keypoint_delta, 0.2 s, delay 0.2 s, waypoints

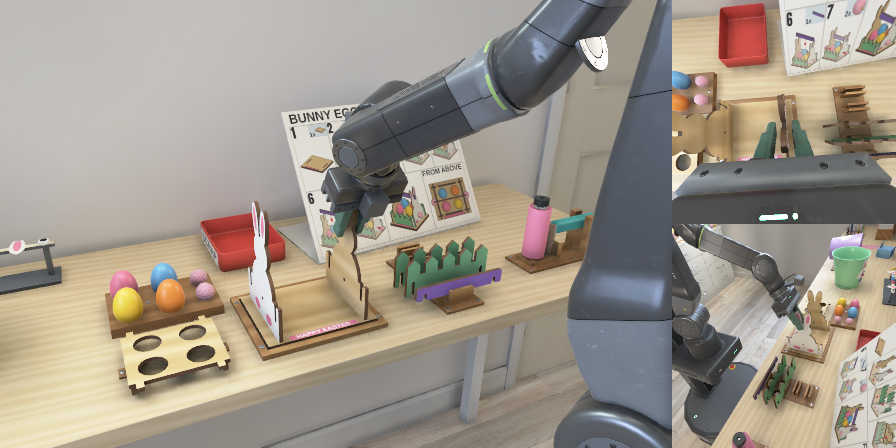R 23 343 775, -21 86 46, 90 0 43, 22. Base. Camera 1269, 0 40 92, 100 -1 0

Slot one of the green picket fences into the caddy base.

R519434467498501497498502497 B500500500
